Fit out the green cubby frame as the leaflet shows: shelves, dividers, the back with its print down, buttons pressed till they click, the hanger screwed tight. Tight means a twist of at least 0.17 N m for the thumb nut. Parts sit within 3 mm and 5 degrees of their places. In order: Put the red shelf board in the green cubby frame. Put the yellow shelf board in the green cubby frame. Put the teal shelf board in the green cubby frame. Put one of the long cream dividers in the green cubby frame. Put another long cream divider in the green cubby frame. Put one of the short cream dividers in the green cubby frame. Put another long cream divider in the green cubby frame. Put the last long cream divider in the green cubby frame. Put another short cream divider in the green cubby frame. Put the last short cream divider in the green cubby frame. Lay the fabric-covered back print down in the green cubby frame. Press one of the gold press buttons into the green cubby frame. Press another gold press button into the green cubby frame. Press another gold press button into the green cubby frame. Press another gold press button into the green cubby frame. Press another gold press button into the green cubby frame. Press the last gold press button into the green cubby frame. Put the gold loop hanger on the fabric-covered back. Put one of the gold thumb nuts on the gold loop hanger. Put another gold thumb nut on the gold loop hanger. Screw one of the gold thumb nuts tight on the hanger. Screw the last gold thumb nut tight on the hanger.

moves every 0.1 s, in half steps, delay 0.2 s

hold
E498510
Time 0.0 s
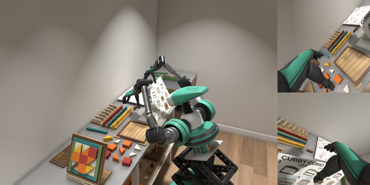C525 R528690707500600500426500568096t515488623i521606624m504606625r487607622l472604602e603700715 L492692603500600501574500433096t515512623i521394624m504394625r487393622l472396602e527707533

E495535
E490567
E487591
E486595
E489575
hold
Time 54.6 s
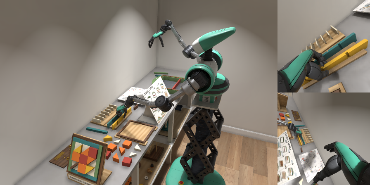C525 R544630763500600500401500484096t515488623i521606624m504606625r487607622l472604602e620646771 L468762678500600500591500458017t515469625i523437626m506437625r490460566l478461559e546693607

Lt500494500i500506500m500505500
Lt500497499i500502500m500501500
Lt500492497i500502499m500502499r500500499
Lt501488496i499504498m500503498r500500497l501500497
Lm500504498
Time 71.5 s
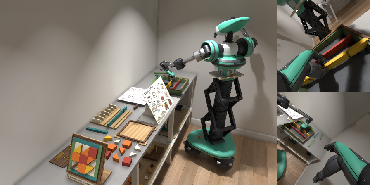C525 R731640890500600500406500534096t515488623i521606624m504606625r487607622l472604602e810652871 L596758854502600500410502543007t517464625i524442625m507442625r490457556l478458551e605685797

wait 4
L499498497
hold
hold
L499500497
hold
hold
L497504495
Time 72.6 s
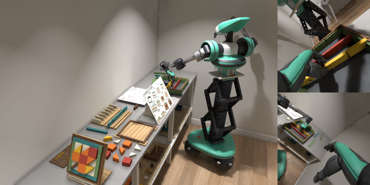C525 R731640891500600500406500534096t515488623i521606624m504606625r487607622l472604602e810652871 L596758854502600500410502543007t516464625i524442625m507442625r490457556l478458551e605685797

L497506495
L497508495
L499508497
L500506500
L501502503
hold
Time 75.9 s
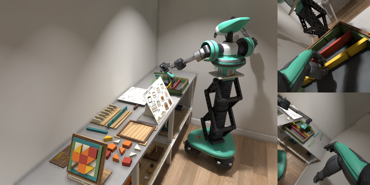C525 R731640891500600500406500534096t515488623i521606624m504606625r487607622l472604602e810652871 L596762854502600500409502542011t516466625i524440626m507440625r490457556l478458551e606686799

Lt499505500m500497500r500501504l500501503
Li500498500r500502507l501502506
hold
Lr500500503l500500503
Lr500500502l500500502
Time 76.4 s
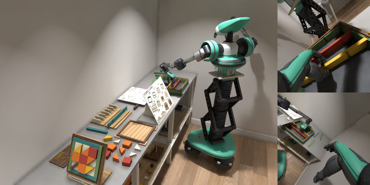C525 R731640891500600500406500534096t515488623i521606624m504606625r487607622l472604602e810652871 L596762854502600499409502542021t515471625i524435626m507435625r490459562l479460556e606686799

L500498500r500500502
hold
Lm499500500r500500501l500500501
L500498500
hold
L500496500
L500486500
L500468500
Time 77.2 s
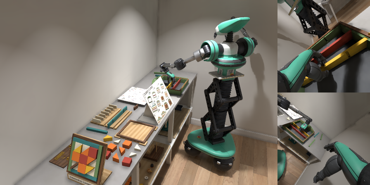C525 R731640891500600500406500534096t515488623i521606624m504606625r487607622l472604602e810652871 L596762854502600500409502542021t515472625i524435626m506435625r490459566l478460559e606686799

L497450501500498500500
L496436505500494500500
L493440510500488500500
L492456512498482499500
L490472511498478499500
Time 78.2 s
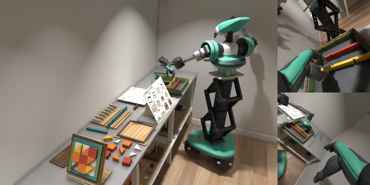C525 R731640891500600500406500534096t515488623i521606624m504606625r487607622l472604602e810652871 L593743859501600499402502519021t515472625i524435626m506435625r490459566l478460559e601681794

L482454524500460500500
L481454525500460500500
L482456524500460500500
L482454524500458500500
L482454524501458503500
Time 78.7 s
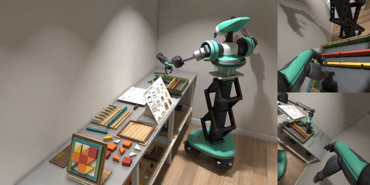C525 R731640891500600500406500534096t515488623i521606624m504606625r487607622l472604602e810651870 L588732865502600499401501484021t515472625i524435626m506435625r490459566l478460559e599678792

L482456524501460503500
L482456524500460500500
L484454524500460500500
L484454524500460500500
L482456524502460501500
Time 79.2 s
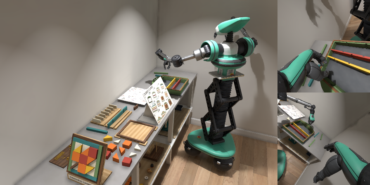C525 R731640890500600500406500534096t515488623i521606624m504606625r487607622l472604602e810651870 L583721871501600500413501450021t515472625i524435626m506435625r490459566l478460559e597675789

L481454525502460501500
L482454524500460500500
L482454524500460500500e490478491
L484458522499460502500e490478491
L488464519501468503500e494486494
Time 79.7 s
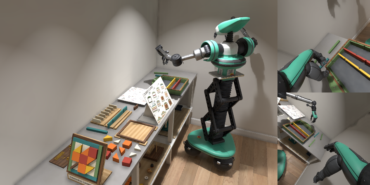C525 R731640890500600500406500534096t515488623i521606624m504606625r487607622l472604602e810651870 L579709877501600500436500423021t515472625i524435626m506435625r490459566l478460559e595672787

L491474514502478501500
L493484508500486500500
hold
hold
hold
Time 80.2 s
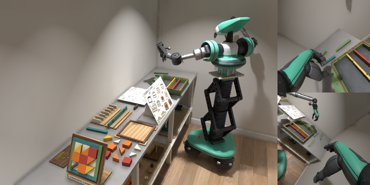C525 R731640890500600500406500534096t515488623i521606624m504606625r487607622l472604602e810652871 L576702881500600500455500411021t515472625i524435626m506435625r490459566l478460559e594668786

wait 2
B499501500
B496503500
B493506500
B490509500
B488512500
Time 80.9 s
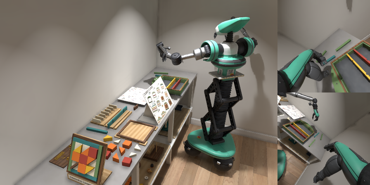C525 R730640890500600499406500534096t515488623i521606624m504606625r487607622l472604602e810652870 L576703880500600499455499411021t515472625i524435626m506435625r490459566l478460559e594668785

B484514500
B482517500
B479519500
B476522500
B473524501
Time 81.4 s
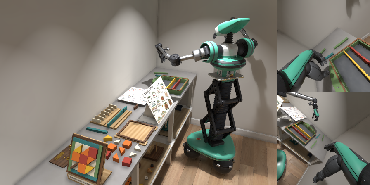C525 R726640880500600500406500534096t515488623i521606624m504606625r487607622l472604602e806652861 L571702871500600500455499411021t515472625i524435626m506435625r490459566l478460559e590668777

B471526501
B469528500
B467530500
B466532500
B464533501
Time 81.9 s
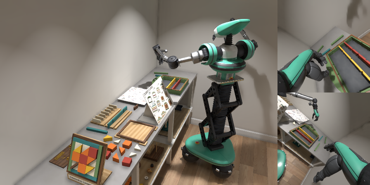C525 R718640863500600500406500534096t515488623i521606624m504606625r487607622l472604602e799652845 L564702853500600500455500411021t515472625i524435626m506435625r490459566l478460559e583668760

B462534500
B460536501
B459537500
B458538501
B457538500
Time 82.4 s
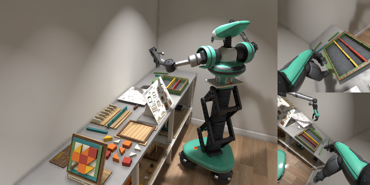C525 R708640839500600500406500533096t515488623i521606624m504606625r487607622l472604602e789652822 L553702829500600500455499411021t515472625i524435626m506435625r490459566l478460559e573668736

B457540501
B457540500
B456540501
B456539500
B456539501
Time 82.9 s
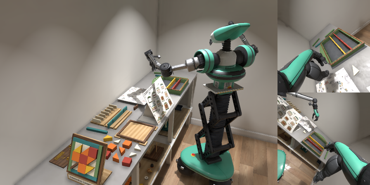C525 R696640812500600500406500533096t515488623i521606624m504606625r487607622l472604602e777652795 L541702802500600500455500411021t515472625i524435626m506435625r490459566l478460559e561668709

B457539500
B457539501
B459538500
B460537501
B461536500
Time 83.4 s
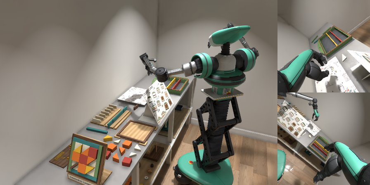C525 R684640785500600500406500533096t515488623i521606624m504606625r487607622l472604602e765652768 L529702774500600500455500411021t515472625i524435626m506435625r490459566l478460559e549668682

B462535501
B464533500
B465531500
B467529500
B470528501
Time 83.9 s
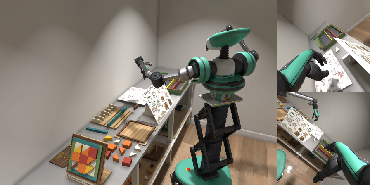C525 R673640760500600500406500533096t515488623i521606624m504606625r487607622l472604602e754652744 L518702750500600500455500411021t515472625i524435626m506435625r490459566l478460559e538668657

B472526501
B474523500
B477521500
B480519500
B482516500
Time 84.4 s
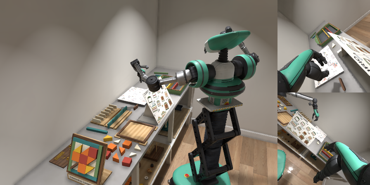C525 R665640742500600500406500533096t515488623i521606624m504606625r487607622l472604602e746652725 L510703732500600500455500411021t515472625i524435626m506435625r490459566l478460559e530668638

B484513500
B488511500
B491509500
B494506500
L501502504500500500500 B496503500
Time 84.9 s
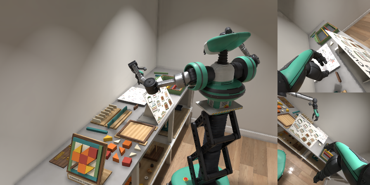C525 R661640732500600500406500533096t515488623i521606624m504606625r487607622l472604602e741652714 L506702722500600500455500411021t515472625i524435626m506435625r490459566l478460559e526668627

L501500503
hold
hold
hold
hold
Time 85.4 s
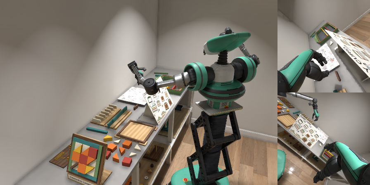C525 R661640731500600500406500533096t515488623i521606624m504606625r487607622l472604602e740652712 L506703720500600500455500411021t515472625i524435626m506435625r490459566l478460559e525668625

L494504494500496500500
L489510490500488500500
L478518482500478500500
L470524477500470500500
L463530471500466500500
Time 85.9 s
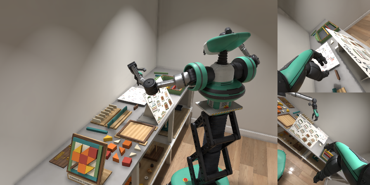C525 R660640731500600500406500533096t515488623i521606624m504606625r487607622l472604602e740652712 L504704719500600500460500408021t515472625i524435626m506435625r490459566l478460559e525668624

L460534470500462500500
L458534469500462500500
L460534470500462500500
L460534470502462501500
L460534468502460501500
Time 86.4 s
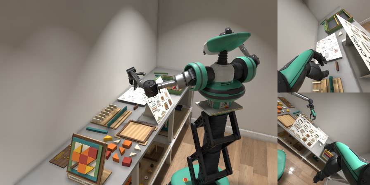C525 R660640731500600500406500533096t515488623i521606624m504606625r487607622l472604602e740652712 L494712712500600500491500400021t515472625i524435626m506435625r490459566l478460559e524666613

L460534468500460500500
L460534470500462500500
L460534470500462500500
L460534468500462500500
L460534468499460502500
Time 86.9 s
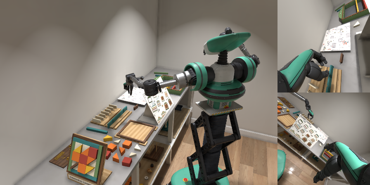C525 R660640731500600500406500533096t515488623i521606624m504606625r487607622l472604602e740652712 L484721704500600500525500403021t515472625i524435626m506435625r490459566l478460559e523661605

L458534469499460502500
L458534469500462500500
L460536468500462500500
L460534470500462500500
L460534470499460502500
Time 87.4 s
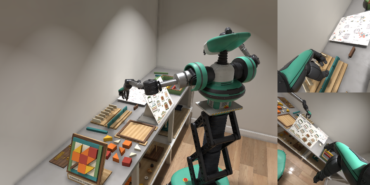C525 R660640731500600500406500533096t515488623i521606624m504606625r487607622l472604602e740652712 L474730695500600500556500417021t515472625i524435626m506435625r490459566l478460559e523659602

L460534470500460500500
L461534470500462500500
L466528474500466500500
L475522481497470501500
L480518485497474501500
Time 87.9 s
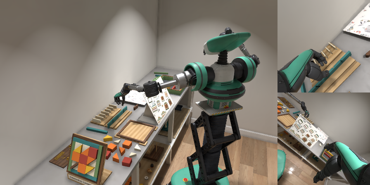C525 R660640731500600500406500533096t515488623i521606624m504606625r487607622l472604602e740652712 L464739688501600501580500440021t515472625i524435626m506435625r490459566l478460559e524663603

L482520485499476502500
L482532485500484500500
L484544486500490500500
L488544492
L495534496
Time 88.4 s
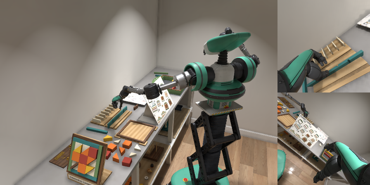C525 R660640731500600500406500533096t515488623i521606624m504606625r487607622l472604602e740652712 L459745684500600500590500457021t515472625i524435626m506435625r490459566l478460559e525668605

L498518499
hold
hold
hold
hold
hold
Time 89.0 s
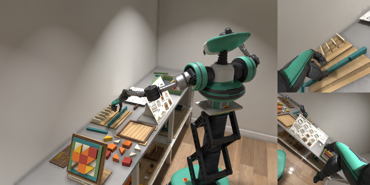C525 R660640731500600500406500533096t515488623i521606624m504606625r487607622l472604602e740652712 L457751683500600500591500458021t515472625i524435626m506435625r490459566l478460559e526673607

L499498497
hold
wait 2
L500508500
L502520501
L502532501
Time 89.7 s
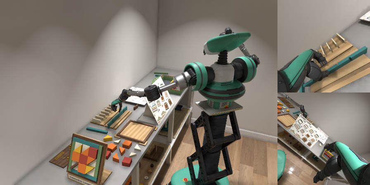C525 R660640731500600500406500533096t515488623i521606624m504606625r487607622l472604602e740652712 L457751682500600500591500458021t515472625i524435626m506435625r490459566l478460559e526672607

L502538501
L503538499
L502534501
L500526500
L500518500
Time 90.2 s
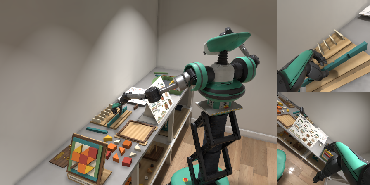C525 R660640731500600500406500533096t515488623i521606624m504606625r487607622l472604602e740652712 L458759683500600500591500458021t515472625i524435626m506435625r490459566l478460559e528677610

hold
L500502500
hold
Lt500495500i500504500m500503500
Lt500493500i500506500m500505500
Lt500493499i500507499m500505500
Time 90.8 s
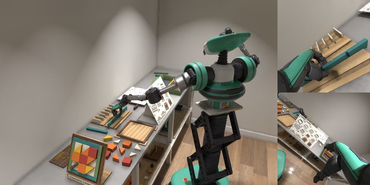C525 R660640731500600500406500533096t515488623i521606624m504606625r487607622l472604602e740652712 L458763683500600500591500458021t515471625i524435626m506435625r490459566l478460559e529680612

Lt500493499i500507499m500505500
Lt500494500i500506500m500505500
Lt500499500i499500500m500505500
Lt500496498i499502499m500501499
Lt501490496i499504498m500502498r500500498l501500498
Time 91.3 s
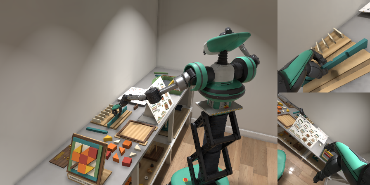C525 R660640731500600500406500533096t515488623i521606624m504606625r487607622l472604602e740652712 L458762683500600500591500458008t515465626i525443626m506442626r490459566l478460559e529680611

Lt501488496r500500497
Lt501490497i499505498m500504498l501500497
Lr500500497
Lr500500497l500500498
Lr500500497l500500498
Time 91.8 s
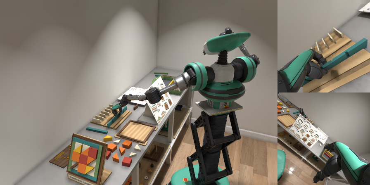C525 R660640731500600500406500533096t515488623i521606624m504606625r487607622l472604602e740652712 L458763683500600500591500458007t515464624i524442625m506442625r490459563l479460557e529680611

hold
L500496500r500499497l500499498
L500492500
L500478500t500491497r500499498l500499498
L500462500e488470485
L501440498r499499498l500499498
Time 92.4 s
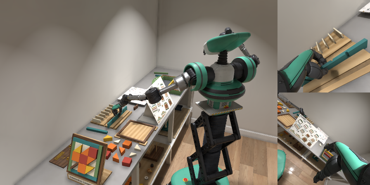C525 R660640731500600500406500533096t515488623i521606624m504606625r487607622l472604602e740652712 L458762683500600500591500458007t515464624i524442625m506442625r490459558l479459553e529679611

L503422499
L509410505500502500500
L519404513500504500500
L532402519500508500500
L544404527499512497500
